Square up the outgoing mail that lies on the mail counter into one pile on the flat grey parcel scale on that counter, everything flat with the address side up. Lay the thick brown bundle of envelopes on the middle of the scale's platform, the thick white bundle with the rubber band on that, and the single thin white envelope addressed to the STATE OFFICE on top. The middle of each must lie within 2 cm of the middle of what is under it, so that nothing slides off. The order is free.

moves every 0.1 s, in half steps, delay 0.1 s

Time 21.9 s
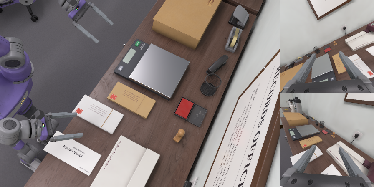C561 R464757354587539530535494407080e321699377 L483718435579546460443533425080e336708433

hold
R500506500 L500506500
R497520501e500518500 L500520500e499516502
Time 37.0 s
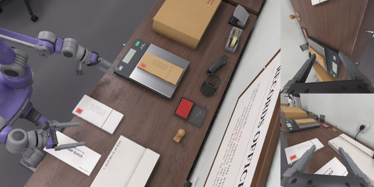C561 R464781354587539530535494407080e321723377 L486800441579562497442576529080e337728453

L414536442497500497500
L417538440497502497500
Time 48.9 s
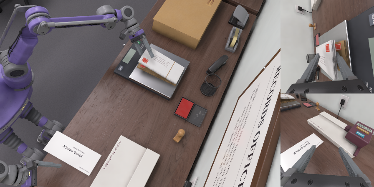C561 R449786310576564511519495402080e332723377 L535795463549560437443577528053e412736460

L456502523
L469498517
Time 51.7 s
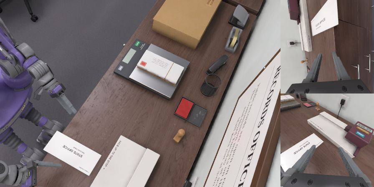C561 R448786310576564512519495402080e332723377 L446808386560561448445578529036e337735485

L424512430494504498500
L431512428496500494500
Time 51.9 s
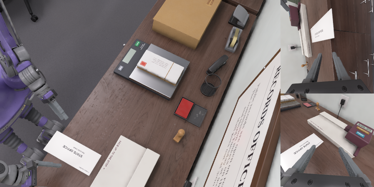C561 R448786310576564511519495402080e332723377 L435810377559560446447579529036e353735495

L441510430496498492500
L455510434498494493500
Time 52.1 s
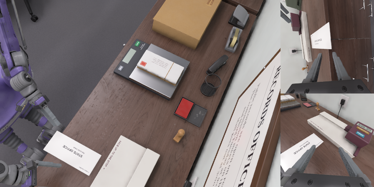C561 R448786310576564511519495402080e332723377 L428811369561557445449581527036e366732492

L465512446498494493500
L479508468497496495500
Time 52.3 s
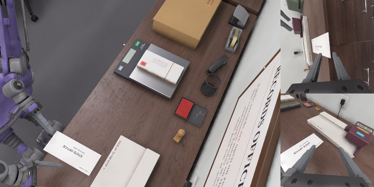C561 R449787310576564511519495402080e332723377 L424812363564555446451583526036e374729483

L493504489
hold
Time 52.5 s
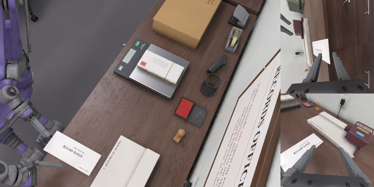C561 R449787310576564511519495402080e332723377 L422813360566553447452584524036e376728480

hold
L516512489
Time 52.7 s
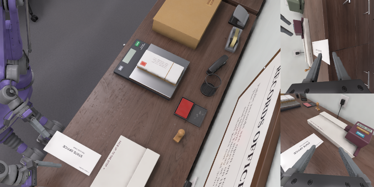C561 R448786310576564511519495402080e332723377 L422813360566553447452584524036e376728480

L531522477
L535524472502500501500
